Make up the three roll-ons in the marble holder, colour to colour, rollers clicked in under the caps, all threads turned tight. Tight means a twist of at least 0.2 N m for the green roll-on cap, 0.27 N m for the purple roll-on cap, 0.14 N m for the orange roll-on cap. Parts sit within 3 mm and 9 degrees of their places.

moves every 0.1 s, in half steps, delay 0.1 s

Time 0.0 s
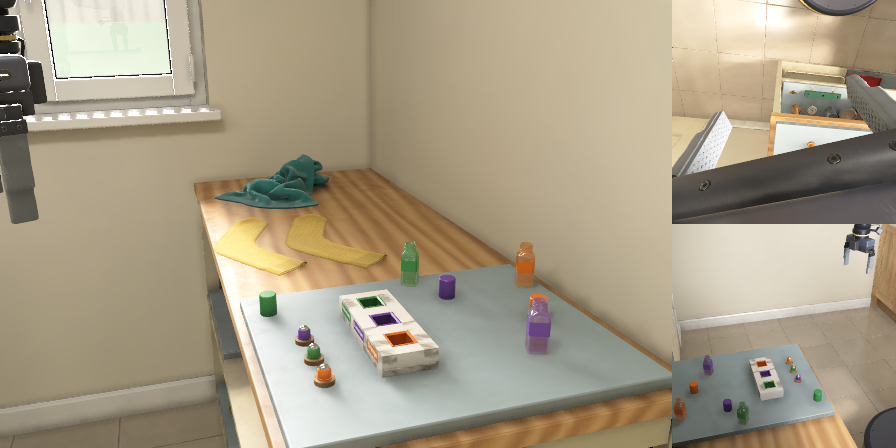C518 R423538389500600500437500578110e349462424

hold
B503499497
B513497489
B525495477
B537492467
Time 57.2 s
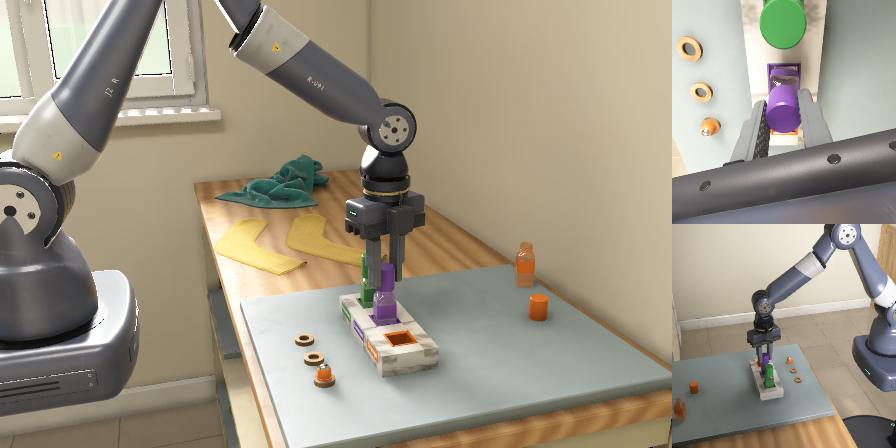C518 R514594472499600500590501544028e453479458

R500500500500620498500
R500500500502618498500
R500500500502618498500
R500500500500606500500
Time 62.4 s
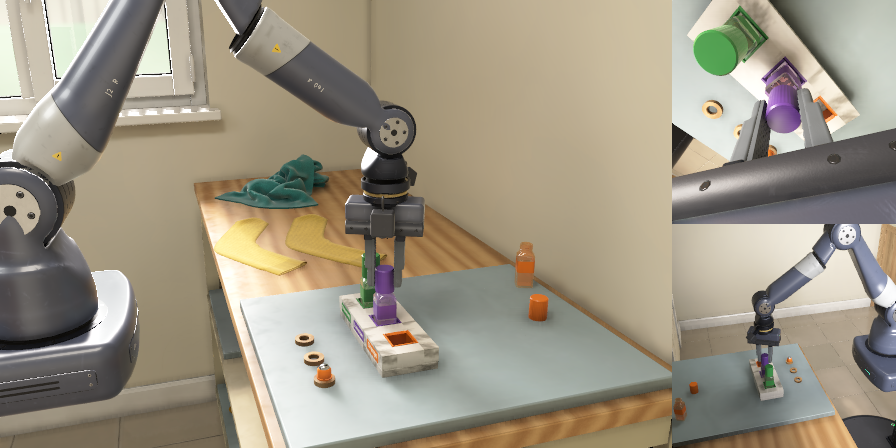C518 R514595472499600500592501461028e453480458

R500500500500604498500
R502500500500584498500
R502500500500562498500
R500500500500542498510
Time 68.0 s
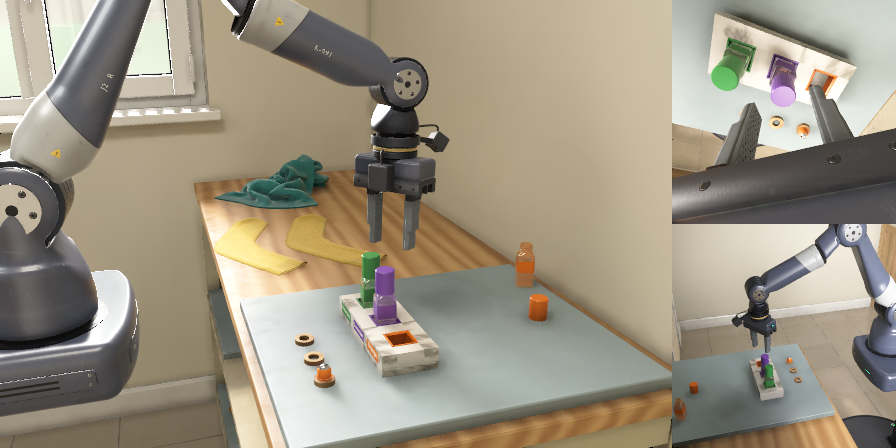C518 R518578475496600493583499445048e450477459

R580482558476416508500
R584500560476416504500
R586512562476416500500
R588518563476416496500
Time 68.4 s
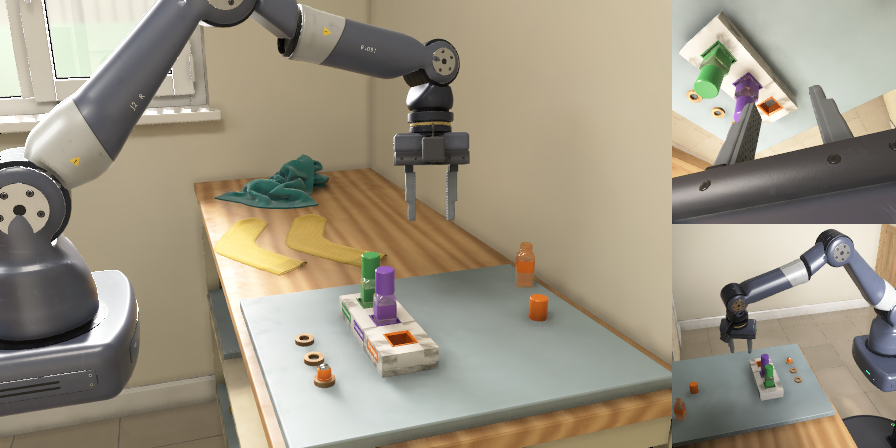C518 R538576490504596472599500512048e462493474

R588524563476416492500
R588528563478416488500
R590532565480416484500
R588536567482416482500
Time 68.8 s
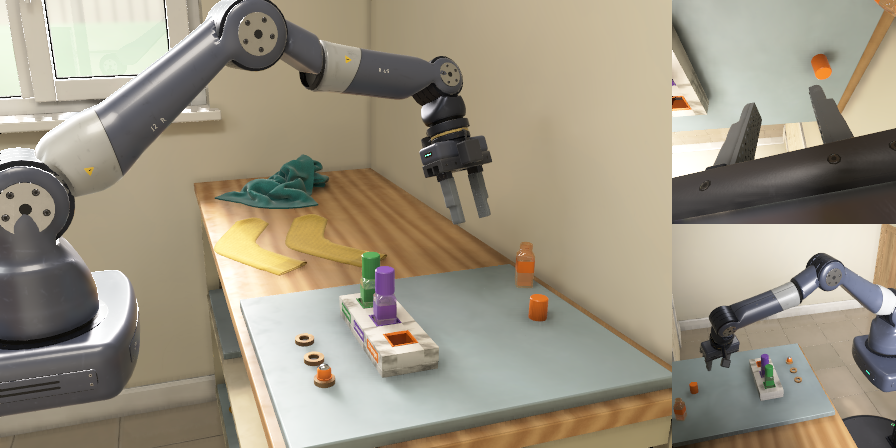C518 R555580502527590466578500562048e467503482

R588540569486414478500
R584540566490418476500
R570538558494430480500
R550532544496444484500
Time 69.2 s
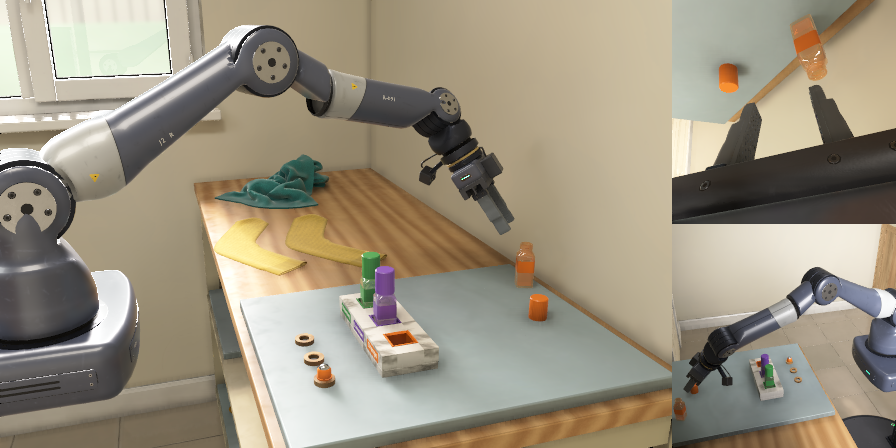C518 R574590518557581486524500597048e471515487

R526518522500468488500
hold
R500500500
R500498498500500500500
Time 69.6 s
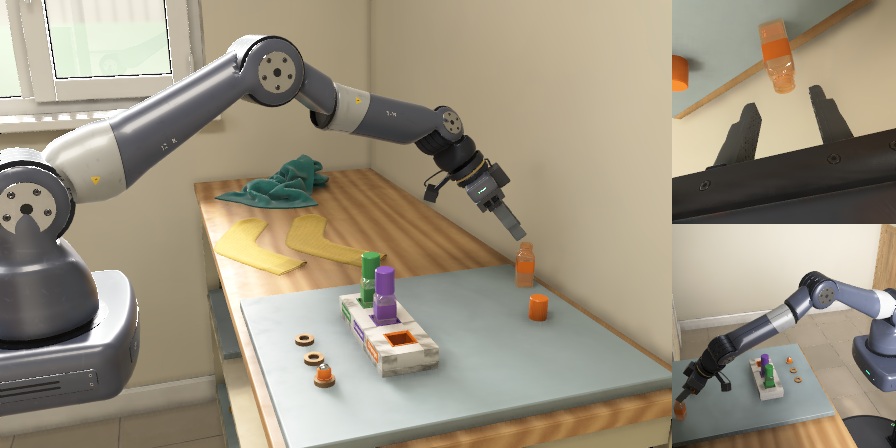C518 R578593522563578494510500600048e472516486

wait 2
R498500498
hold
R502512498500502500500
R512534500500508500500
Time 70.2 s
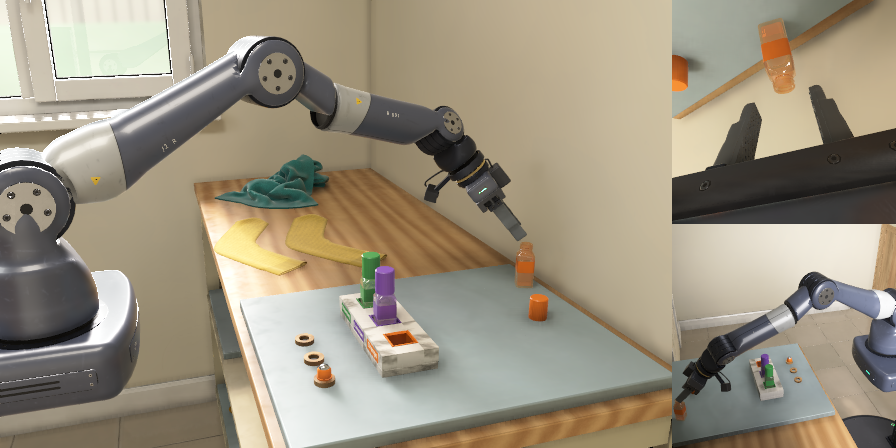C518 R578593522563578494510500600048e472518487

R518550500500510500500
R520554498
R518546496
R514538494
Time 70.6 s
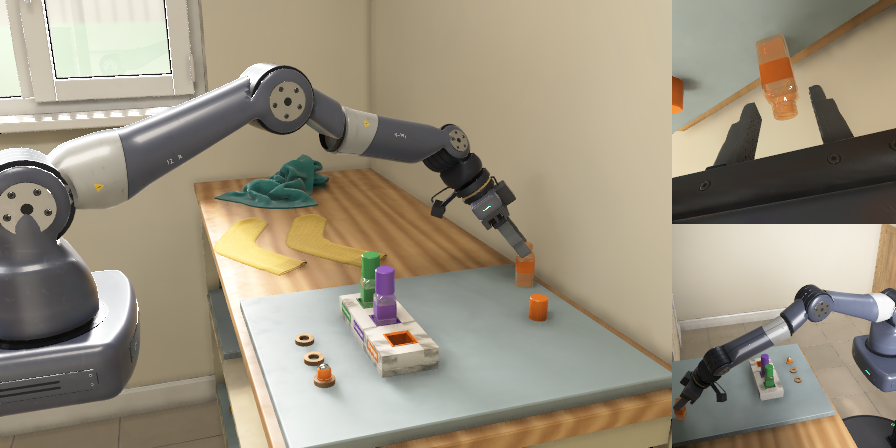C518 R582604522562578491515500599048e476531488

R508526496
R506516498
R502508498502500500460
R500502498502500500460
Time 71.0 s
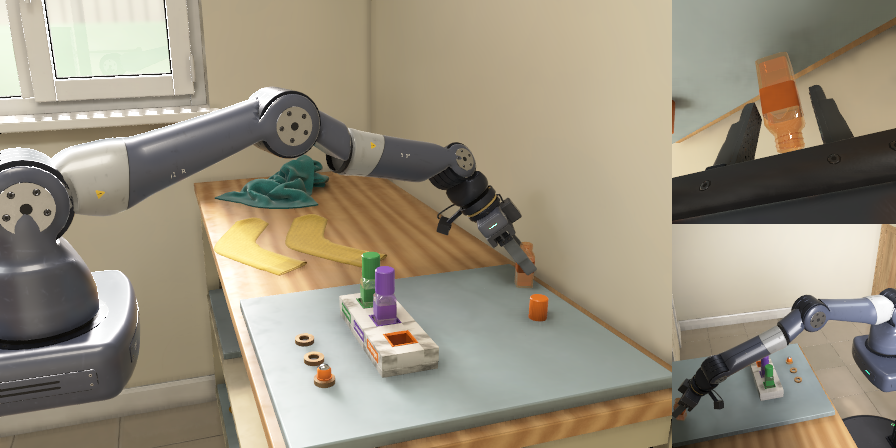C518 R584609521562578491515500599048e477536488

R498500498500500500460
R498498498500500500463
hold
hold
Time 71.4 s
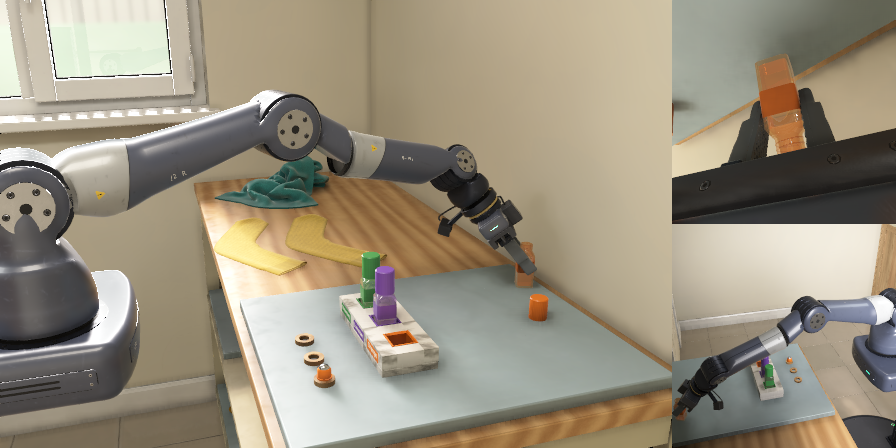C518 R584610521562578491515500599030e477536488

R496484494500492500500
R492458484500474500500
R486442466500460500500
R474448448500452500500
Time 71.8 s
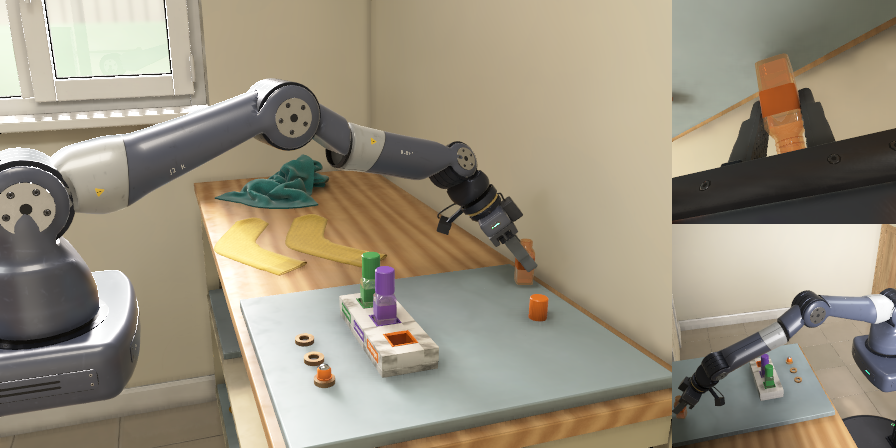C518 R584606520563578496506500600030e477529486

R466460438500450500500
R462464438500452500500
R460474440500456500500
R458480442500456500500
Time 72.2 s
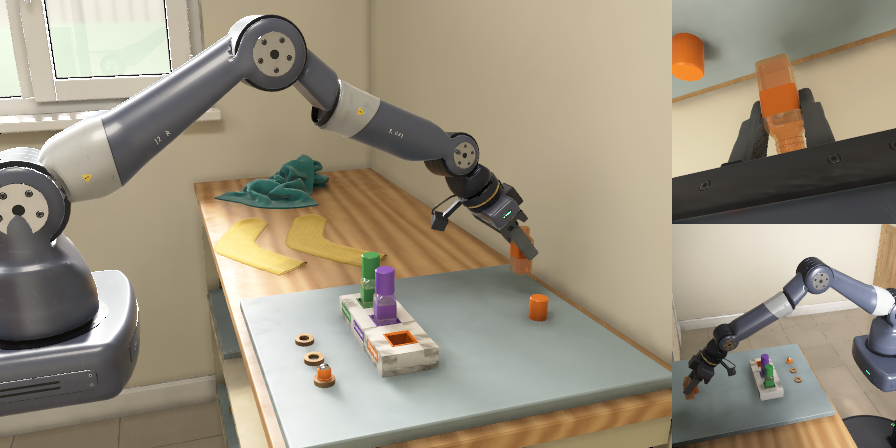C518 R577597508560578518471500596030e474508472

R456482442500456500500
R450484442500454500500
R444488438500450500500
R436488434502444500500
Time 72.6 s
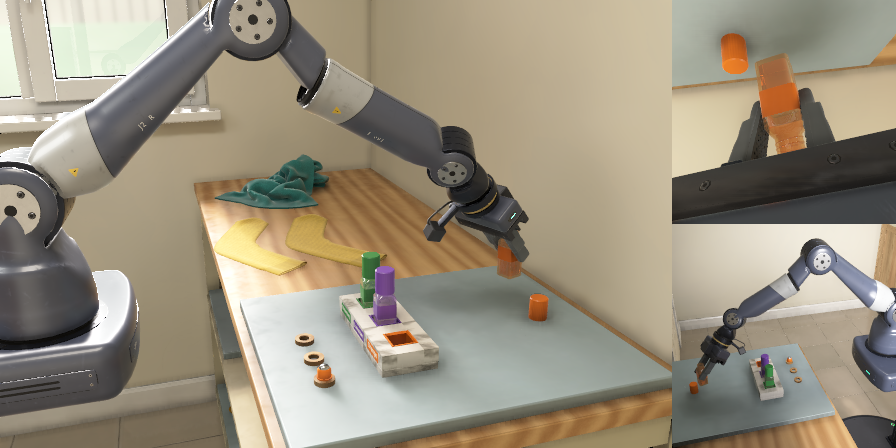C518 R568593495551578536442500581030e471498460

R420490426502436500500
R404494419500428500500
R392500417500424500500
R386506419500424500500
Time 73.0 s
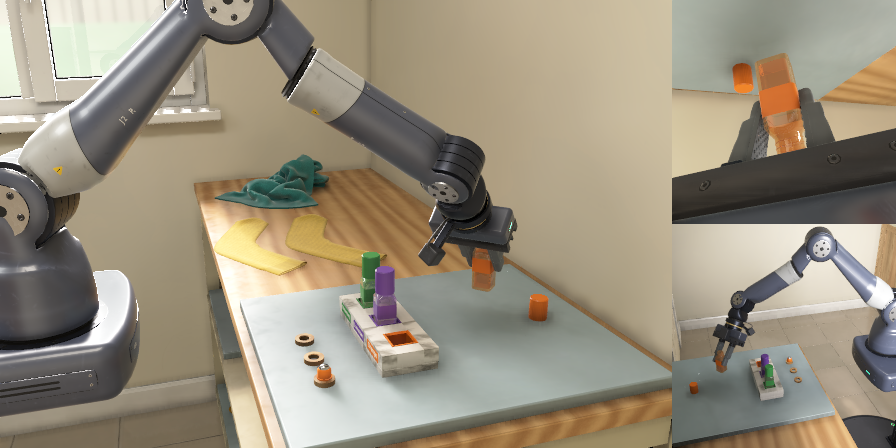C518 R552592479530577556412500548030e468493446

R380512423498424502500
R380516431498426502500
R402524447498438502500
R428528466500452502500
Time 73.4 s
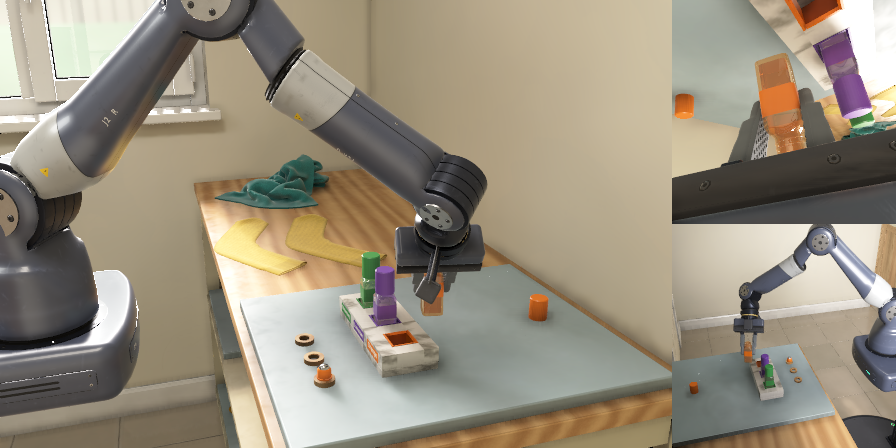C518 R527594463498577563400501495030e466492435

R462520484500474502500
hold
R496500498498498500500
hold
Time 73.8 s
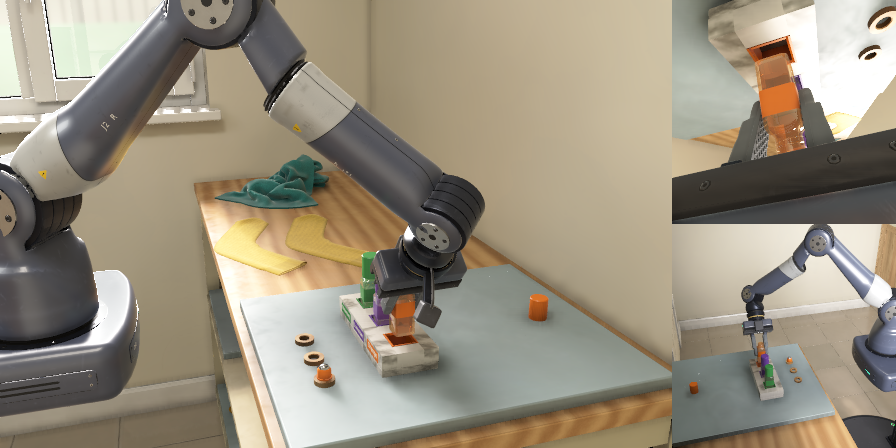C518 R518598459483577561404500473030e468494433

R498500500
R498504506
R498508510
R498506508
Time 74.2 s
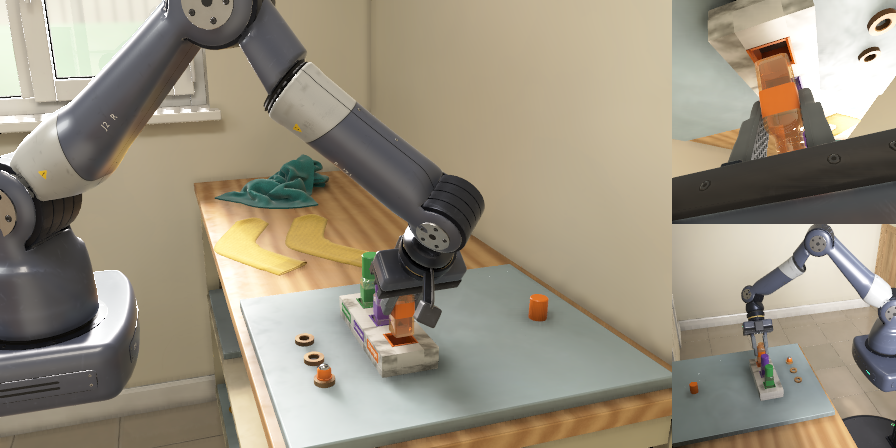C518 R518599459483578561404500473030e468494434

R498504504
R498508502
R498514500
R498516500
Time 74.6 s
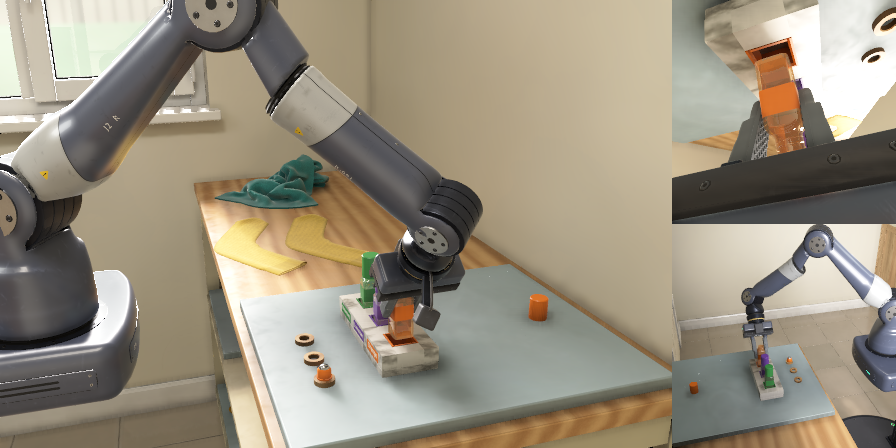C518 R518600460483578561404500473030e469495434

R498518500
R498514504
hold
hold
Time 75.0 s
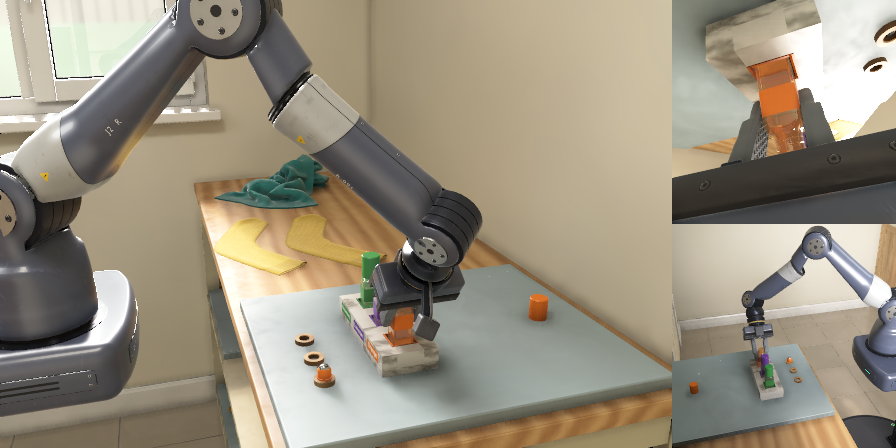C518 R518603460483578560404500473030e470497434

hold
R498506506
R498510506
R500512506
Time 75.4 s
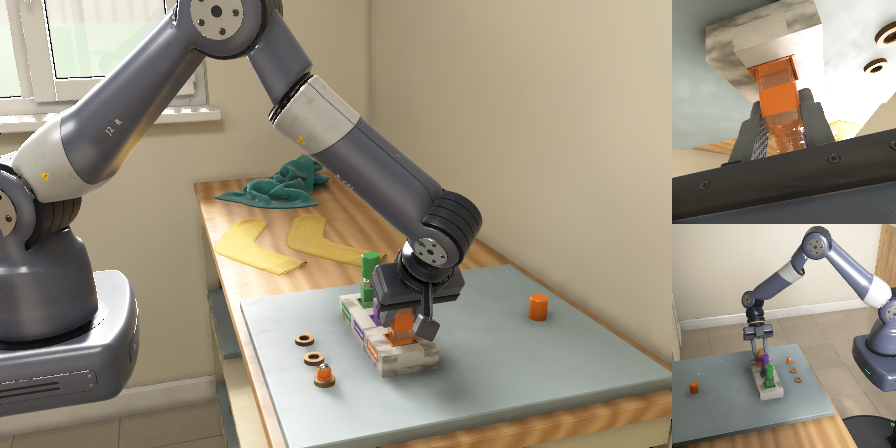C518 R518604460483578560404500473030e470497433

R498512506
R498512506
R498512506
R500512506
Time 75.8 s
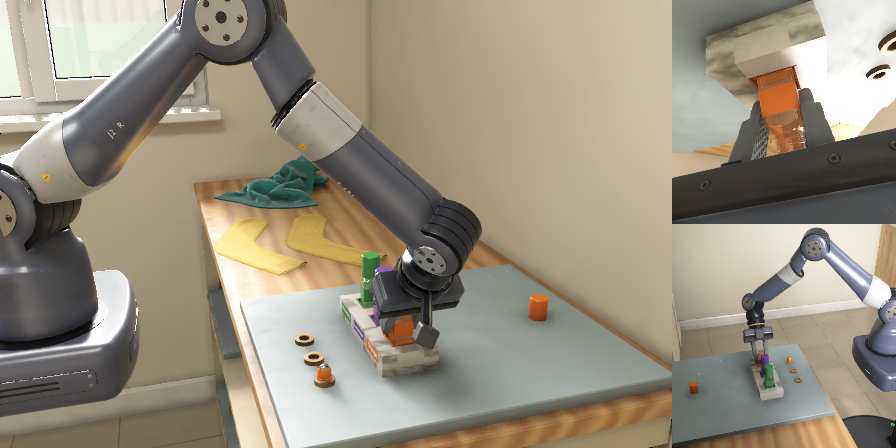C518 R518606459483578560404500473030e471498433

R498498502500500500500
R498498504
hold
hold
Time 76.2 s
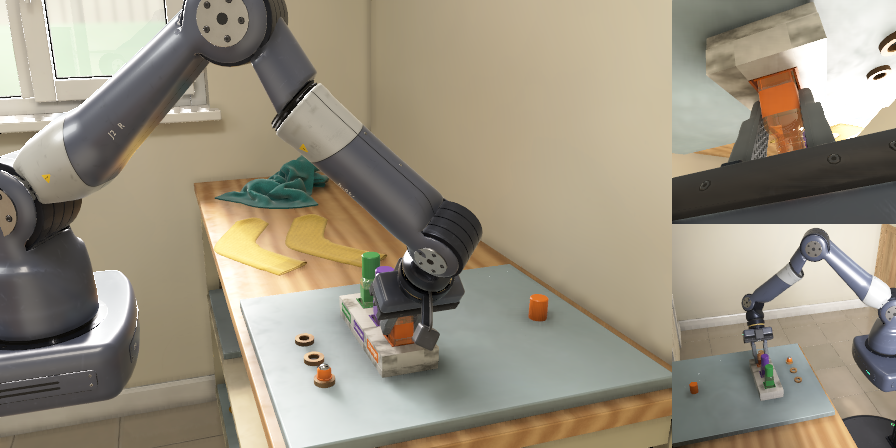C518 R518606460483578560404500473030e471498433

hold
hold
R498498500500500500500
hold
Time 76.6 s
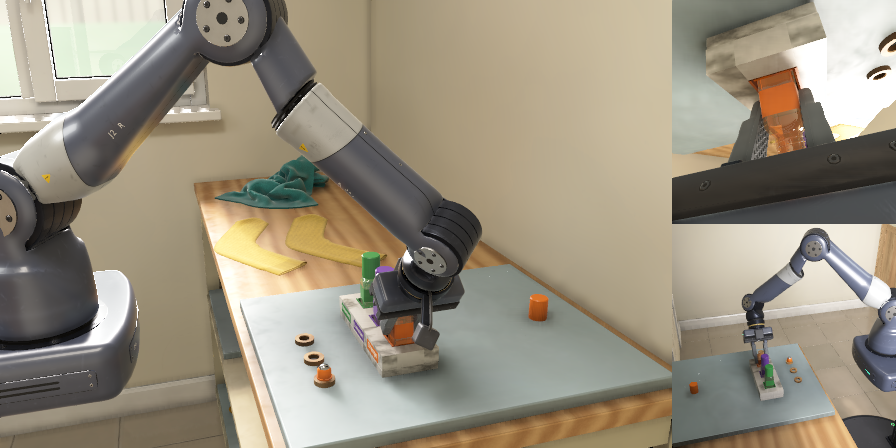C518 R518606460483578560404500473030e471498433

hold
hold
R498498504502500500513
R498494506502500498500
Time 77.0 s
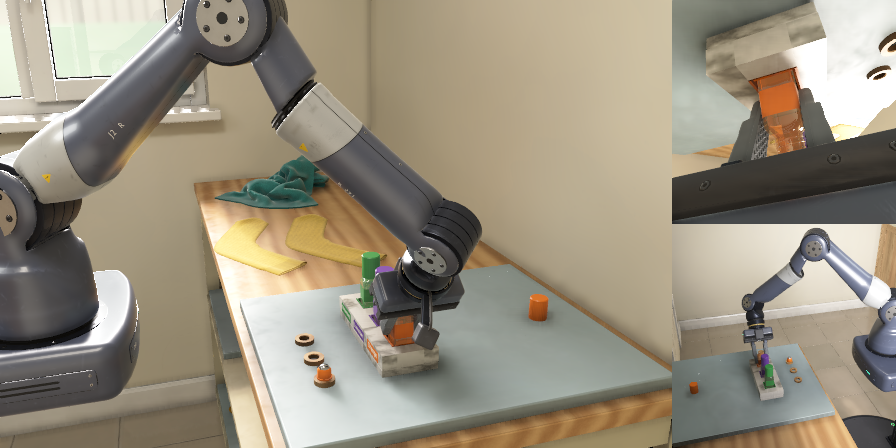C518 R518606460483578560404500473030e471498433

R500474504
R498448500500498498500
R494420494492496498500
R486404488480494496491
